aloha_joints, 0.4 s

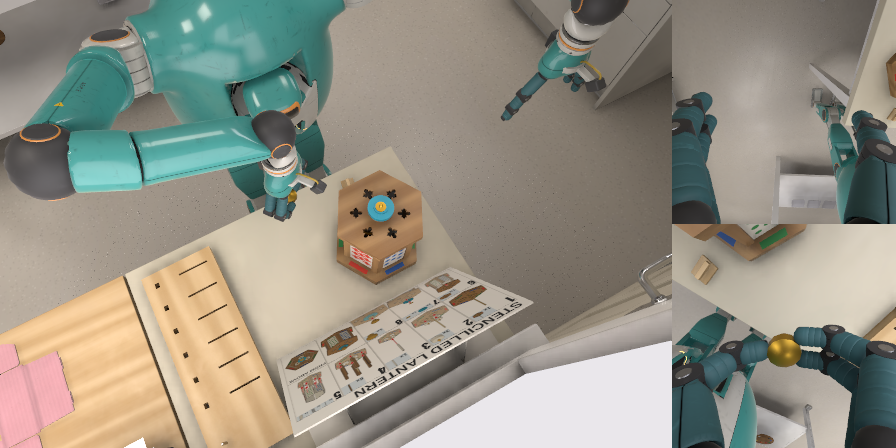R joints 127 53 -99 124 -68 67 -39, 332 -64 1015, 0 0 -100, 61 -79 0, 19, tips 0 -20 129, 12 16 130, -12 16 131. L joints 93 97 -65 97 -73 101 -65, 416 433 1107, 0 0 -100, 0 -100 0, 126, tips 0 75 145, 12 -74 147, -12 -74 147. Torso joints 473. Base. Camera 733 -149 1885, -33 15 -93, 47 88 -3
[1.616, 1.684, -1.130, 1.700, -1.276, 1.769, -1.133, 1.00, 0.000, 0.075, 0.145, 0.012, -0.074, 0.147, -0.012, -0.074, 0.147, 2.212, 0.920, -1.728, 2.165, -1.192, 1.169, -0.676, 0.15, 0.000, -0.020, 0.129, 0.012, 0.016, 0.130, -0.012, 0.016, 0.131, 0.473, 0.000, 0.000, 0.000]

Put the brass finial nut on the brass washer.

[1.610, 1.680, -1.135, 1.698, -1.278, 1.765, -1.135, 1.00, 0.000, 0.075, 0.145, 0.012, -0.074, 0.147, -0.012, -0.074, 0.147, 2.184, 0.824, -1.559, 1.923, -1.105, 1.364, -1.414, 0.04, 0.000, -0.014, 0.126, 0.012, 0.012, 0.128, -0.012, 0.011, 0.128, 0.475, 0.000, 0.000, 0.000]
